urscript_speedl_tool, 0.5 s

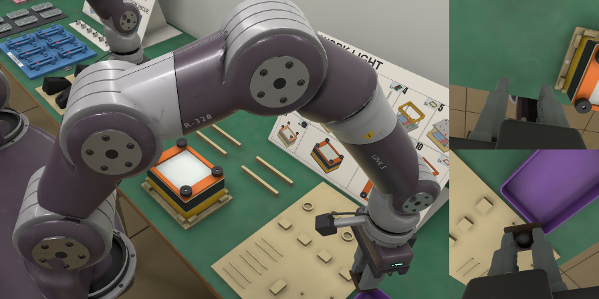R 228 619 375, -1 100 1, 16 2 -99, 20. L -206 586 793, 1 100 0, 67 0 -74, 34. Base. Camera 1543, 0 67 74, 100 0 0

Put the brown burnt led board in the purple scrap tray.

speedl(in_tool([0.092, 0.097, 0.045, -0.01, 0.00, 0.26]), a=5) # right
rq_move(255) # right
speedl(in_tool([0.000, 0.001, 0.000, 0.00, 0.00, 0.00]), a=5) # left
rq_move(162) # left
set_base([0.000, 0.000, 0.000])
